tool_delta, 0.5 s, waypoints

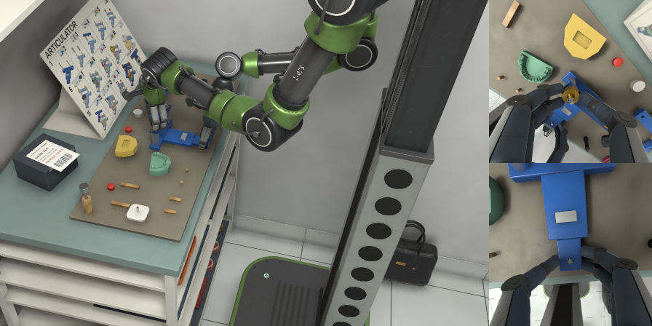R -36 1058 1222, -20 98 4, 21 0 98, 28, tips 0 -23 145, 12 22 146, -12 22 145. L -175 984 1199, 1 100 -1, -44 2 90, 21, tips 0 21 145, 12 -19 146, -12 -16 146. Base. Camera 1947, 5 68 73, 100 -8 0

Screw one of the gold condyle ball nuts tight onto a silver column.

R500499500500501499485t500524491i500482494m500480493 L499501498499501550481t500495498i500506499m500508497 B500500500
